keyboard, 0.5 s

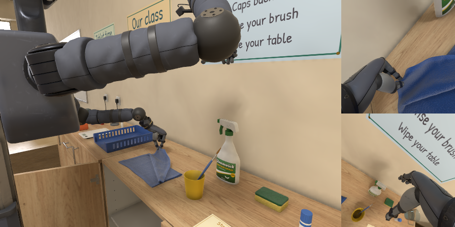R 158 -31 741, 0 100 0, 79 0 61, 96, tips 15 -12 123, 21 106 124, 4 106 125, -13 107 122, -28 104 102. L -67 415 1060, 1 100 0, -94 1 -33, 0, tips 15 -35 125, 17 -51 126, 6 -44 63, -10 -41 57, -22 -42 52. Camera 1283, 0 21 98, 100 2 0

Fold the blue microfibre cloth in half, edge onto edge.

L> a85 r31 s26 e12 l9 ring 0 -1 0 little 0 0 -1
